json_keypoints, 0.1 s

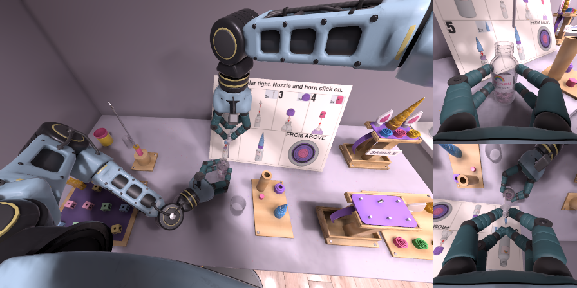R 429 79 227, 0 -1 -100, -26 97 -1, 6, tips 19 -10 130, 19 12 131, -19 6 130, -19 -4 130. L 406 87 47, 89 -44 -15, -44 -90 0, 33, tips 19 24 130, 19 -26 131, -19 -26 131, -19 25 131. Base. Head 17 52. Camera 124 24 559, 59 18 -79, 29 -96 0
{"right": {"points": [429.1, 80.7, 346.6, 432.1, 66.9, 226.8, 425.4, 91.9, 226.5], "thumb": [18.6, -9.6, 130.1], "index": [18.6, 12.5, 130.8], "middle": [-18.6, 6.5, 130.0], "ring": [-18.6, -3.9, 130.1]}, "left": {"points": [299.5, 138.9, 64.4, 394.3, 62.8, 46.6, 417.8, 110.5, 46.7], "thumb": [18.7, 23.7, 130.5], "index": [18.6, -25.7, 131.0], "middle": [-18.6, -26.3, 130.9], "ring": [-18.6, 25.2, 130.6]}, "base": [0.0, 0.0, 0.000], "head": [0.295, 0.905]}

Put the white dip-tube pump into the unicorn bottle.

{"right": {"points": [429.9, 88.9, 343.0, 432.5, 79.0, 223.0, 427.9, 98.4, 223.0], "thumb": [18.6, 5.8, 122.8], "index": [18.6, -11.8, 118.2], "middle": [-18.6, -15.2, 117.8], "ring": [-18.6, 17.7, 116.8]}, "left": {"points": [300.0, 138.8, 63.5, 398.1, 69.4, 45.1, 415.0, 103.8, 45.2], "thumb": [18.6, 3.0, 122.7], "index": [18.6, 6.8, 116.6], "middle": [-18.6, 6.3, 116.8], "ring": [-18.6, -6.5, 116.9]}, "base": [0.0, -0.1, 0.000]}
